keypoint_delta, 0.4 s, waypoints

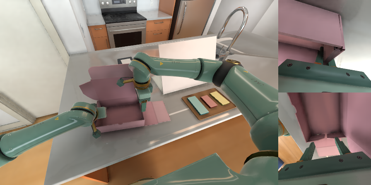R 11 417 319, 1 100 -2, -23 2 97, 66. L -212 489 304, -10 84 54, -98 0 -18, 9. Base. Camera 521, 0 73 68, 100 0 0

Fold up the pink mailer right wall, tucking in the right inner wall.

R564492512499502570500498442 L500506499503497505494497504 B500500500
